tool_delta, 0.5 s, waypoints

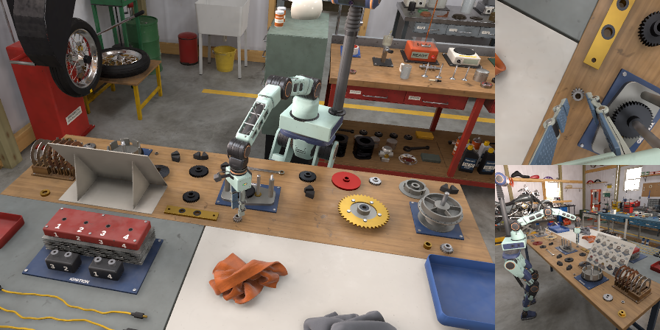R -10 1042 1177, 0 100 1, -52 -1 86, 42. Base. Camera 1111, 2 58 82, 100 -3 0

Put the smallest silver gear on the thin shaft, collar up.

R500501533500501500500
